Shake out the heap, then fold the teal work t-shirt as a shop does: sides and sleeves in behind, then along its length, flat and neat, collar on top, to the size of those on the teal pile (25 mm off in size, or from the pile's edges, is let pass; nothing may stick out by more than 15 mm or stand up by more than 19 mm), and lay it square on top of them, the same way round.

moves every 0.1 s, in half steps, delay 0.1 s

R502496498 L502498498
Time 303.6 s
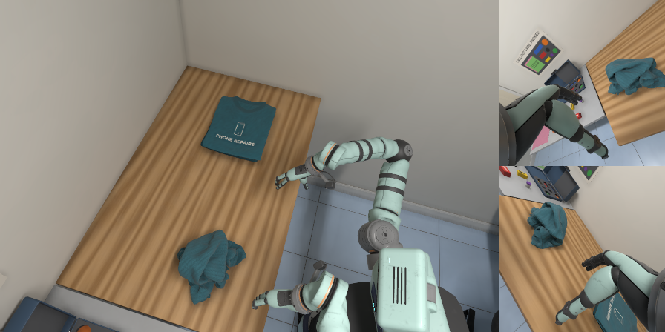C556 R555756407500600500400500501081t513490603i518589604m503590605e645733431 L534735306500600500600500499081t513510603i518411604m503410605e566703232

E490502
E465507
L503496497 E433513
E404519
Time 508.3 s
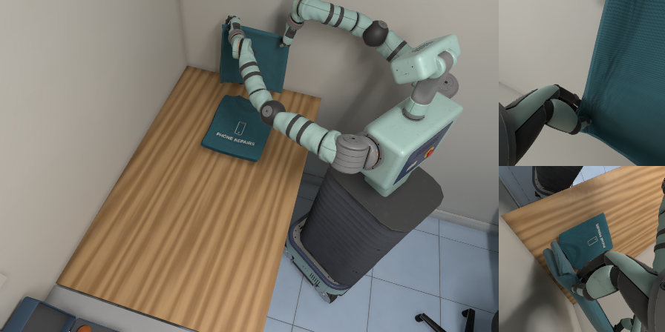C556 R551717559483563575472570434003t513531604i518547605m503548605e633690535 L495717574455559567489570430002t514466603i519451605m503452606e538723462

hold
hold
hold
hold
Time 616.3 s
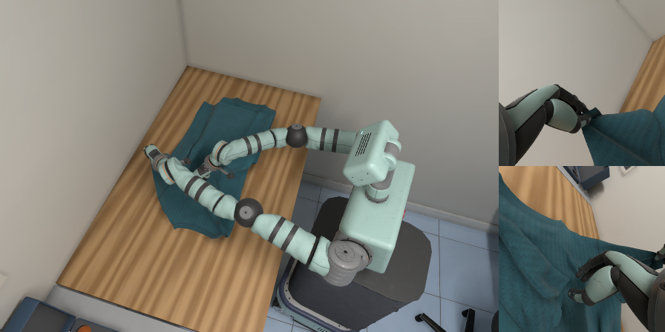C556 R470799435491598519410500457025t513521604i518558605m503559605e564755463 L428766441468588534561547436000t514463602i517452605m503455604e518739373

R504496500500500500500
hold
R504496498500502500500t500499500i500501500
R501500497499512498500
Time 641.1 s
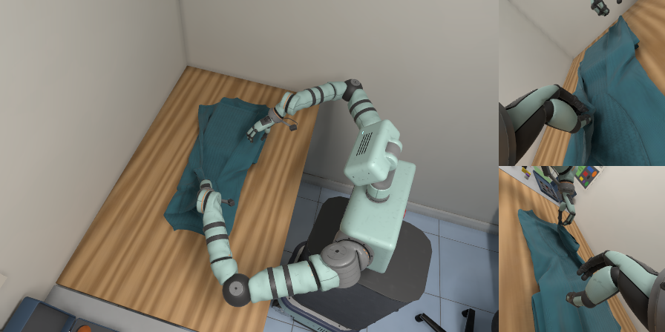C556 R526776473484599494407483469034t512516605i518563605m504563605e622743515 L481793416496599513526513404000t514463602i517452605m503455604e511756318

L528538489495508498500
L519520493497506499500
hold
hold
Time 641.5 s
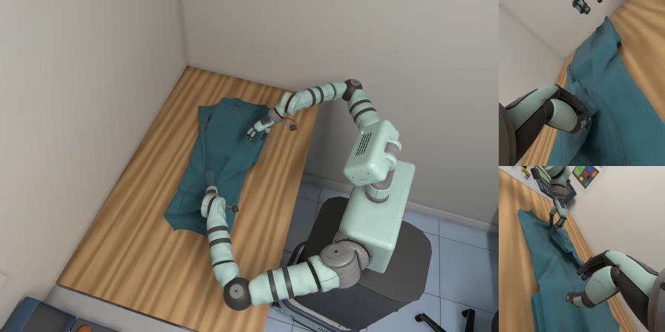C556 R526776473484599494407483469034t512516605i518563605m504563605e622744515 L485799414498599510522511403000t514463602i517452605m503455604e512758317

hold
hold
hold
hold
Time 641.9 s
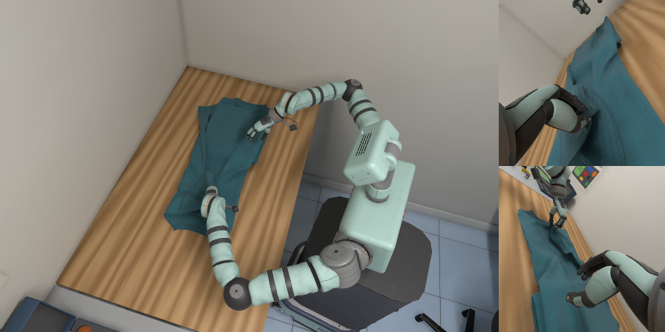C556 R526776474484599494407483469034t512516605i518563605m504563605e622744515 L485799414498599510522511403000t514463602i517452605m503455604e512758317

hold
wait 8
L505510496
L510522493500502500500
L512526492500504500500
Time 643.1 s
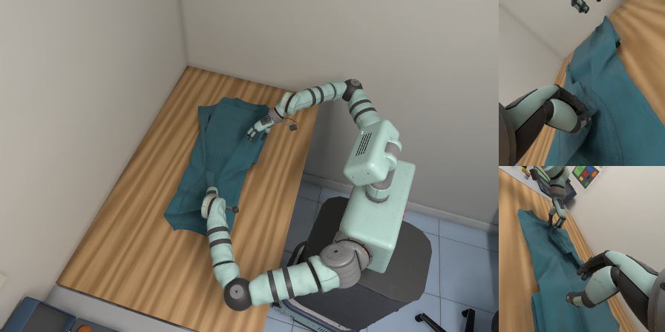C556 R527776474484599494407483469034t512516605i518563605m504563605e622744515 L486801414498599510521511403000t514463602i517452605m503455604e512760316

L512526492500504500500
L510524493
L509522491500502500500
L508514494
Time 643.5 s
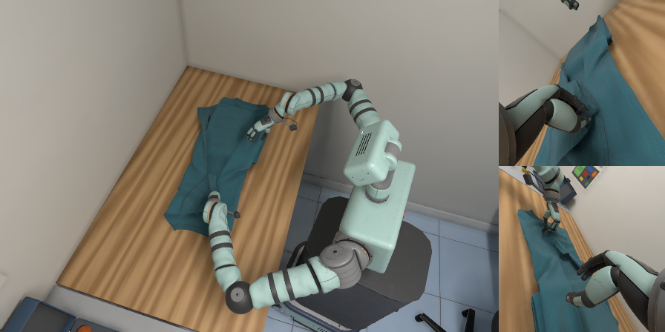C556 R527776474484599494407483469034t512516605i518563605m504563605e622744515 L488808412498599510519510402000t514463602i517452605m503455604e514763315

Lt501486494
hold
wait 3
L501496497498500501500
L501498497491500500500
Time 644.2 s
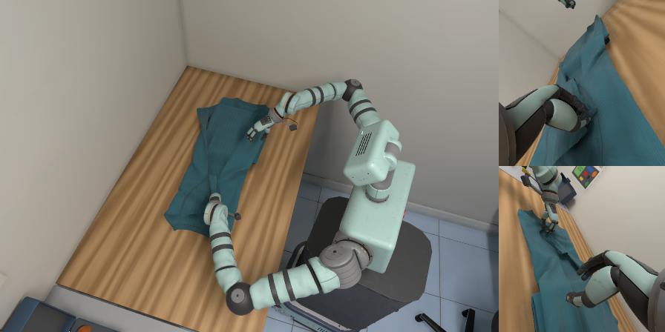C556 R526776473484599494407483469034t512516605i518563605m504563605e621744515 L488808412498599510519510402000t514462602i517452605m503455604e514763315

L501502497483500497500
L501504497478500495500
L501504497478500495500
Lt500491496i500510496m501502499
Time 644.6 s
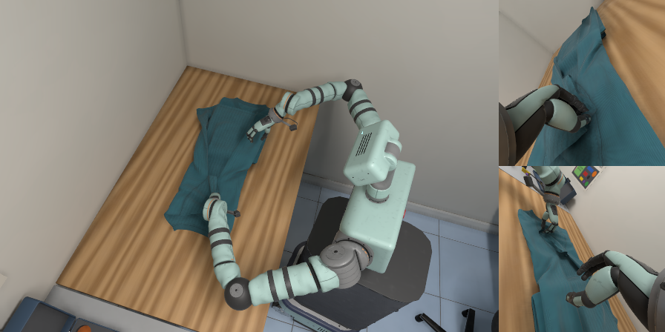C556 R527776473484599494407483469034t512516605i518563605m504563605e621744515 L488809412500600499519499402000t514462602i517452605m503455604e512761319

L502498495496500500500t499501500i500503498m500498500
Lt499508502i500499500m500495501
L504496494t498510502i500498500m500495501
L504496494t499512502i500495501m500493502
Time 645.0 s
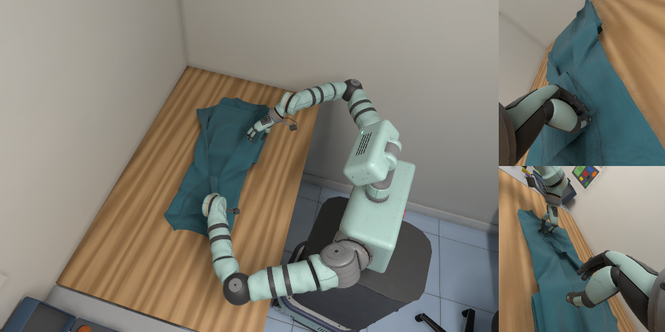C556 R527776473484599494407483469034t512516605i518563605m504563605e622744515 L488810411501600493518493402003t513467603i518451605m503452604e512759320

L502496495t499506501i500497500m500496501
L503496488t500504500i500496500m500496500
L505496482i500498500m500499500
L506496479t500503500i500496500m500497500
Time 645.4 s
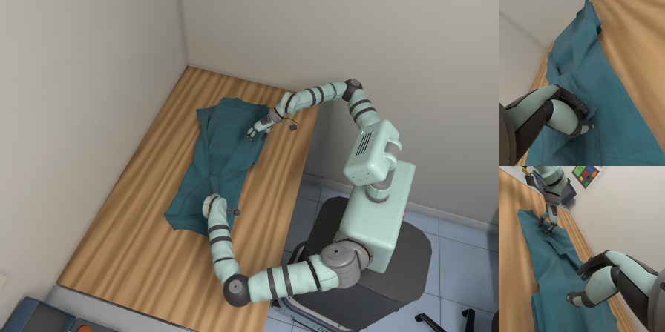C556 R526776474484599494407483469034t512516605i518563605m504563605e622744515 L488809409501600493519493402016t513475605i518447605m503446605e512759318

L505494478i500498500m500498500
L501476479504502503500t500504500i500496500m500496500
L498456481508504507500t500502500i500498500m500498500
L493446481509506509500t500505500i500496500m500496500
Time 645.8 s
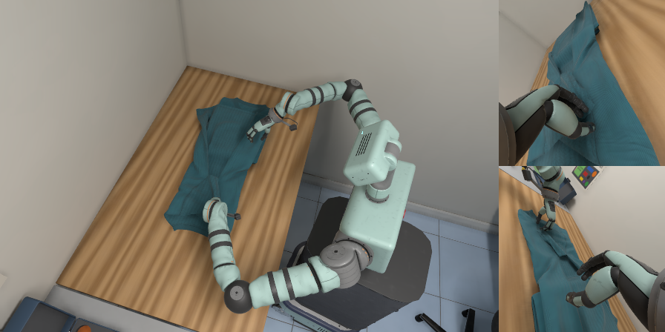C556 R526776473484599494407483469034t512516605i518563605m504563605e622744515 L489806404499600495518495402023t512478605i518443605m503443605e513757313

L490444480506506508500t500502500i500498500m500498500
L475438472506508508500t500505500i500496500m500496500
L458434460509510509500t500502500i500498500m500498500
L451432455510510511500t500504500i500496500m500496500
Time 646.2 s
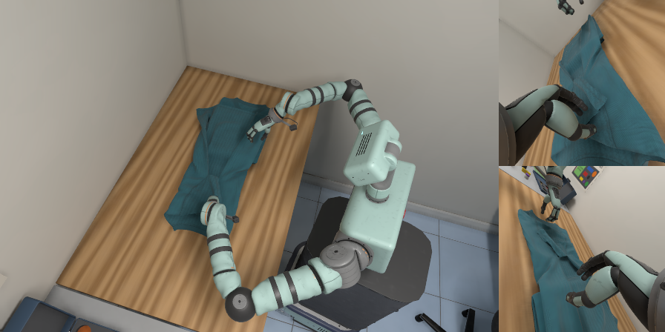C556 R527776474484599494407483469034t512516605i518563605m504563605e621744515 L484793399492600501512502401030t512482604i518440605m503439605e514751306

L449430454508510512500t500502500i500498500m500498500
L450430456507510510500t500504500i500496500m500496500
L450432456507510510500t501502500i500498500m500499500
L450432456508510512500t501505500i500496500m500496500
